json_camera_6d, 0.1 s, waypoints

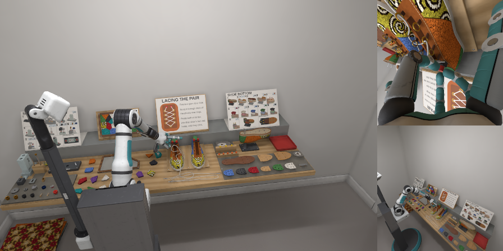R -141 135 1812, 58 40 71, -29 -71 64, 13, tips 0 -14 132, 113 -36 129, 8 11 133, -9 12 132, -113 -37 129. Base. Camera 1203, -5 -85 -53
{"arm": {"position": [-0.141, 0.135, 1.812], "rotation": [-0.765, 0.572, 0.295, -0.288, -0.714, 0.638], "gripper": 0.013, "thumb": [0.000, -0.014, 0.132], "index": [0.113, -0.036, 0.129], "middle": [0.008, 0.011, 0.133], "ring": [-0.009, 0.012, 0.132], "little": [-0.113, -0.037, 0.129]}, "base": [0.000, 0.000, 0.000]}

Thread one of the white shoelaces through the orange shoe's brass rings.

{"arm": {"position": [-0.141, 0.137, 1.813], "rotation": [-0.794, 0.501, 0.344, -0.226, -0.769, 0.599], "gripper": 0.012, "thumb": [0.000, -0.015, 0.132], "index": [0.112, -0.036, 0.130], "middle": [0.008, 0.011, 0.133], "ring": [-0.008, 0.011, 0.133], "little": [-0.114, -0.037, 0.128]}, "base": [0.000, 0.000, 0.000]}
